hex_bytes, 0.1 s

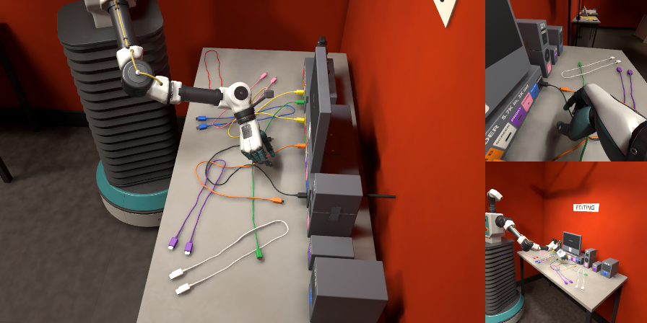R 87 1024 963, 56 82 -9, -18 1 -98, 14, tips 15 26 124, 15 68 125, 6 43 74, -10 41 66, -22 39 59. Base. Camera 1089, 0 73 68, 100 0 0

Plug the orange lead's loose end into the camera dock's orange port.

7EC8C3808800800800D96800800800800800800800800800800800800800800800800800800
